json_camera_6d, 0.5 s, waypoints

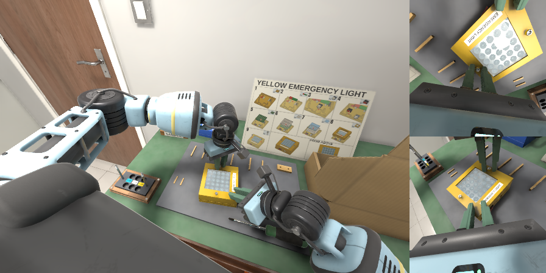R 96 178 500, -52 10 85, 74 -44 50, 16. L 57 105 588, 0 75 66, -90 30 -33, 15. Base. Camera 1416, 0 -75 -66
{"right": {"position": [0.096, 0.178, 0.500], "rotation": [-0.428, -0.891, -0.153, 0.743, -0.443, 0.502], "gripper": 0.016}, "left": {"position": [0.057, 0.105, 0.588], "rotation": [0.446, 0.593, -0.671, -0.895, 0.295, -0.334], "gripper": 0.015}, "base": [0.000, 0.000, 0.000]}

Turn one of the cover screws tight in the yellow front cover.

{"right": {"position": [0.096, 0.183, 0.504], "rotation": [-0.438, -0.886, -0.149, 0.742, -0.450, 0.496], "gripper": 0.016}, "left": {"position": [0.056, 0.105, 0.589], "rotation": [1.000, -0.019, 0.020, 0.028, 0.661, -0.750], "gripper": 0.015}, "base": [0.000, 0.000, 0.000]}
